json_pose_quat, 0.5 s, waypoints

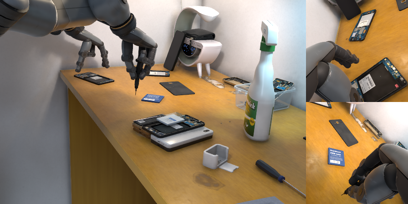R 490 -287 110, 1 1 -100, 100 0 1, 1, tips 17 37 123, 24 54 124, 6 55 125, -14 43 56. L 582 52 48, 1 0 -100, -100 -6 -1, 96, tips 16 12 122, 29 -102 125, 6 -106 125, -13 -40 66. Base. Camera -174 -1048 377, 65 68 -32, 73 -68 4
{"right": {"position": [0.490, -0.287, 0.110], "rotation": [0.001, 0.707, 0.707, 0.005], "gripper": 0.001, "thumb": [0.017, 0.037, 0.123], "index": [0.024, 0.054, 0.124], "middle": [0.006, 0.055, 0.125], "ring": [-0.014, 0.043, 0.056]}, "left": {"position": [0.582, 0.052, 0.048], "rotation": [0.004, -0.726, 0.687, -0.001], "gripper": 0.096, "thumb": [0.016, 0.012, 0.122], "index": [0.029, -0.102, 0.125], "middle": [0.006, -0.106, 0.125], "ring": [-0.013, -0.040, 0.066]}, "base": [0.000, 0.000, 0.000]}

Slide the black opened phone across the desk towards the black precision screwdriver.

{"right": {"gripper": 0.000, "thumb": [0.018, 0.053, 0.117], "index": [0.023, 0.046, 0.121], "middle": [0.006, 0.045, 0.120]}, "left": {"position": [0.585, 0.050, 0.037], "gripper": 0.091, "thumb": [0.017, 0.008, 0.124], "index": [0.029, -0.100, 0.125], "middle": [0.006, -0.104, 0.125]}}
